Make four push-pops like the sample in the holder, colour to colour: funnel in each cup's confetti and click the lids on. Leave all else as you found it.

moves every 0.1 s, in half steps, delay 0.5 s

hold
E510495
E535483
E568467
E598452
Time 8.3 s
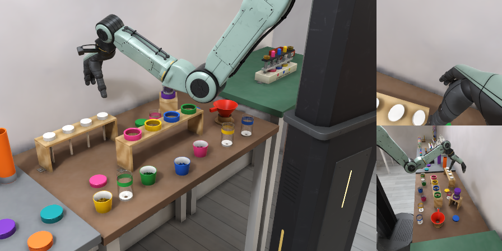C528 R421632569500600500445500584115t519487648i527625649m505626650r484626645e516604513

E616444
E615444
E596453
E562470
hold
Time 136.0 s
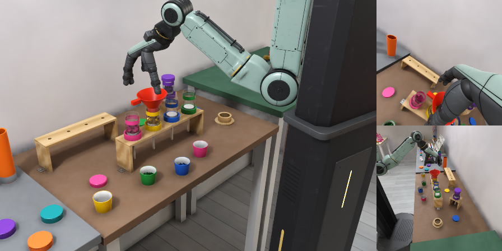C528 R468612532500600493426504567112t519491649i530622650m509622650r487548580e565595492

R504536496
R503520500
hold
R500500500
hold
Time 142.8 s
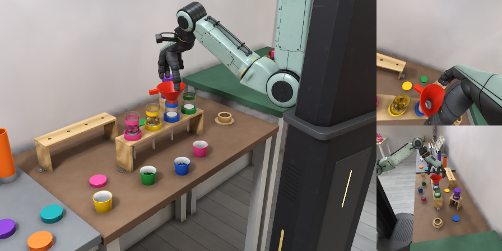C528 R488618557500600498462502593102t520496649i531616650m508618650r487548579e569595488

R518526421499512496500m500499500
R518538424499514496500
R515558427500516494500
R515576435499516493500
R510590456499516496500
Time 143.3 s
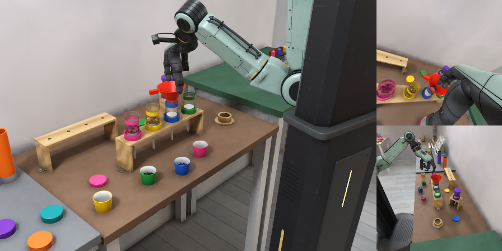C528 R493614536503600501475500597084t520505649i531608650m508609650r487548579e577594488

R504600476499514496500
R501606490499508496500
R500604497
R501598499
R501588499
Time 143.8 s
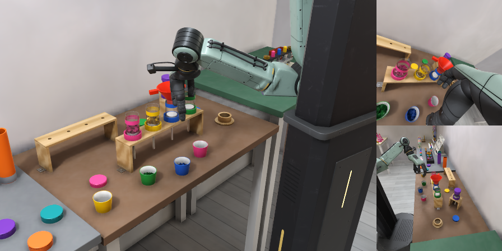C528 R497629517507600501489499599084t519505649i531608650m508608650r487548579e584593494

R500568500
R500544500
R500520500
hold
R500500500
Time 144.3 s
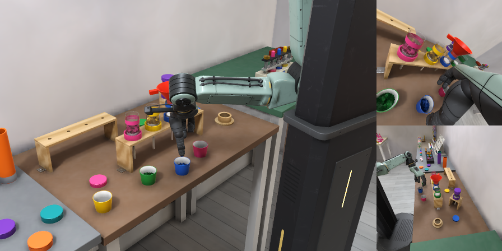C528 R498658515510600501494500600084t519505649i531608650m508608650r487548579e584593495

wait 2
R500502500t500501500i500499500
R503518500t500504500i500495500m500496500
R504536501t500507500i500492500m500493500
R504536501t500510500i500490500m500490500
R503524500t500511500i500489500m500489500
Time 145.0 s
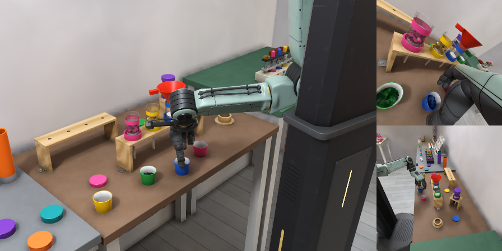C528 R498666515509600501494500600084t519505649i531608650m508608650r487548579e583593495

R501512499t500511500i500489500m500489500
Rt500510500i500489500m500489500
R500500500t500509500i500490500m500489500
Rt500508500i500496500m500495500
Rt500500499i499500500m500501500
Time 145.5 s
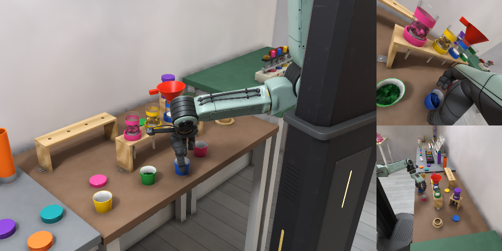C528 R498672515509600501494500600070t520512649i531600650m508601650r487548579e582594495

R500496500t500504499i499499500m500500499r500500498
R500480500500498500500t501508498i499496499m500497498r500500496
R500460500501496499500m500496499
R499436501503490494500t501510499i500494499m500494499r500500496
R499416504504484490500r500500497
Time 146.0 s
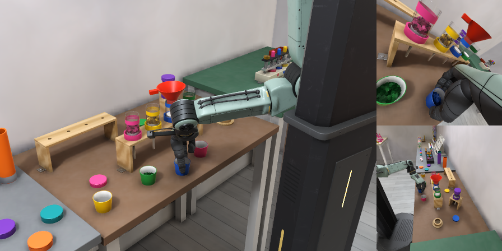C528 R499674515509600501494500600045t519523649i531586650m508587650r487548579e582594495

R497406508504480487500r500500497
R496402513506480486500r500501497
R496402518506480486500
R496404524506478486500r500501497
R496406532506478486500
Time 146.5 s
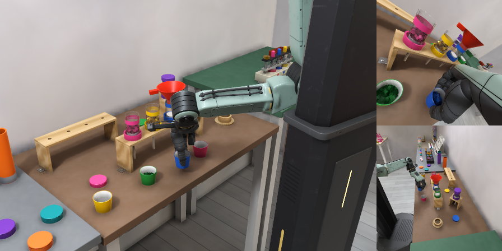C528 R499665515511599502490499600044t520524648i531587650m508588649r487548575e584593495

R495408541507480487500r500501497
R494414551507480487500
R492422561506478486500
R492432572506478486500r500502499
R492442581507480487500
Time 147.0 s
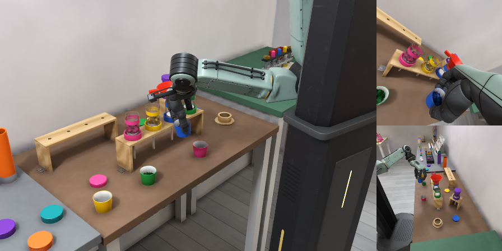C528 R498638520521597510470497595044t520523649i531586650m508587650r487549570e584593495

R491456588509480489500
R491472590507478487500
R492490592507480487500
R492506586507482490500
R494518562507484493500
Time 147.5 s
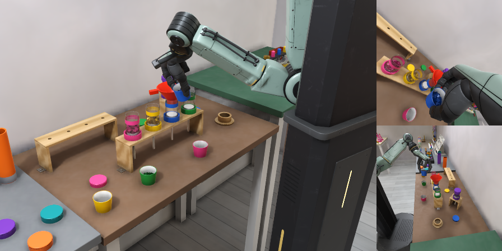C528 R497615535530593520451498587044t520523649i531586650m508587650r487551567e576595491

R496524535506490494500
R498518513
hold
hold
hold
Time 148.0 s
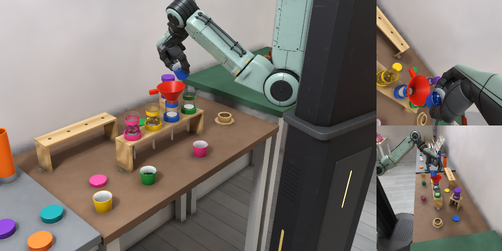C528 R495608558536589530436500577044t520523649i531586650m508587650r487552567e566595491

hold
hold
R499502499507498496500
R499504496514496489500
R499508496520498483500
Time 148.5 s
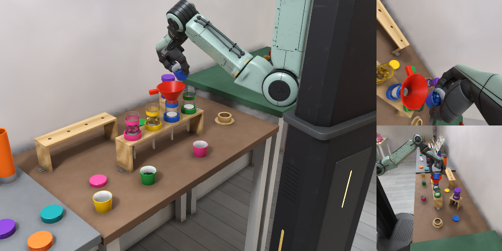C528 R494611565537587534432500573044t520523649i531586650m508587650r487552567e566595491

R497510494523500478500
R494510494524500473500
R493508493524498473500
R493508493524500473500
R494510494524500473500
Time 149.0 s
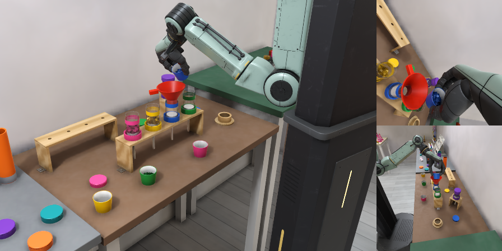C528 R494612565540583539431499572044t520523649i531586650m508587650r487552567e568595490

R494510494524500473500
R494510494524500473500
R493510493524500473500
R493512493524500473500
R494510494524500473500
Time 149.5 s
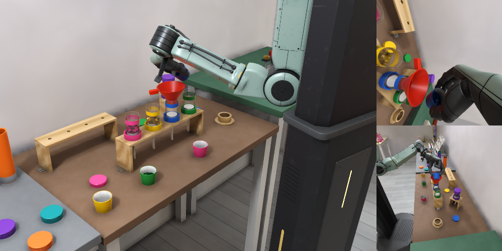C528 R494613564557560557430499572044t520523649i531586650m508587650r487552567e566595492

R493506496524500473500
R494504494524498473500
R494504494524500473500
R494500494526500475500
R494496494524500473500
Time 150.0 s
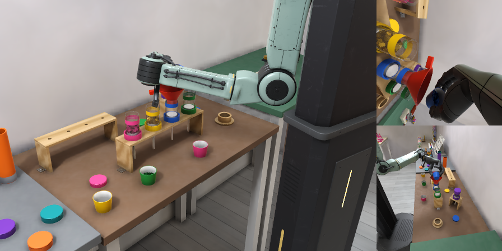C528 R493615563569528567430500571044t520523649i531586650m508587650r487552567e561595493

R496492496524500473500
R496486496524500473500
R496484496524500473500
R496482496524500473500
R497480497523500475500
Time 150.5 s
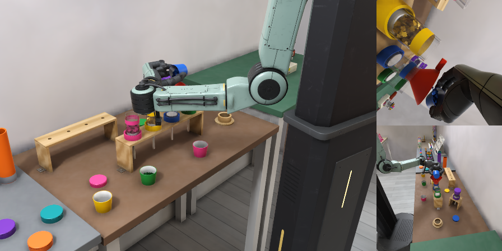C528 R491614561571492570430500571044t520523649i531586650m508587650r487552567e555595493

R497480497523500478500
R497482497520500480500
R499484499513500485500
R500490500507500490500
R500498500503500497500
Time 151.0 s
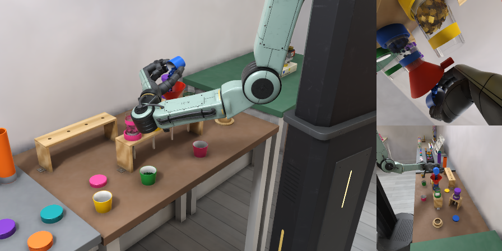C528 R489609560564458564430501571044t520523649i531586650m508587650r487552567e551595493

hold
hold
hold
hold
hold
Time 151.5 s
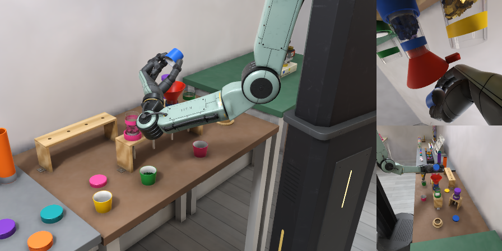C528 R488603559556439556430502571044t520523649i531586650m508587650r487552567e551595494

R501506501493500507500
R501514501486500514500
R501518501483500520500
R503520503479500524500
R504520504476500527500
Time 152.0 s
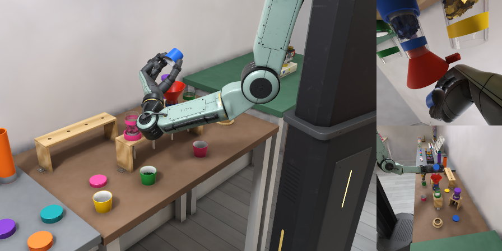C528 R488604559556439556430502572044t520523649i531586650m508587650r487552567e551595494

R504518504476500527500
R503510503479504530500
R501502501480506531500
R499496501483508531500
R499492501487510532500
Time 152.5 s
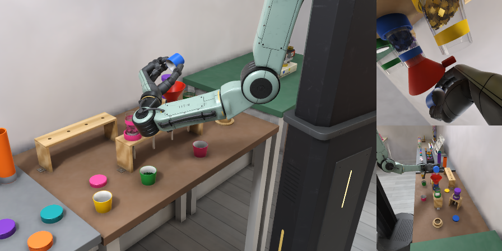C528 R489608560563455563430501571044t520523649i531586650m508587650r487552567e551595494

R497490503487512532500
R500490503486512531500
R500490503486510531500
R500490500487510532500
R500490500487510532500
